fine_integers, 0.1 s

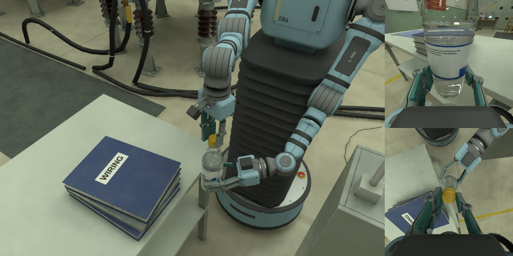R 539 -41 238, 0 1 -100, 30 96 0, 30. L 540 -45 56, 56 -80 -21, -82 -57 1, 62. Camera 1038 209 804, -61 -39 -69, -54 84 0
53863,-4118,23755,-4690,-31031,-84,2982,54033,-4511,5648,18444,-9526,14816,6202

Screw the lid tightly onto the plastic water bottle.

53785,-4165,23624,-9508,-29983,1,2148,54041,-4507,5851,18425,-9566,14878,4976
